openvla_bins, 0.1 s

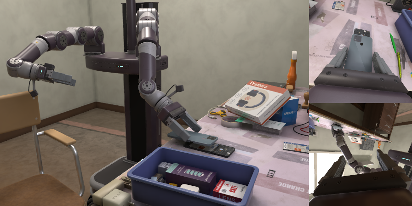R -345 -92 1216, 97 23 9, -11 8 99, 94. L 127 101 1018, 68 68 -28, -56 23 -80, 76. Camera 423, -1 -96 -28

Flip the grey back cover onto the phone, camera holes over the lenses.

128 128 128 128 128 128 255 134 129 125 126 128 129 195
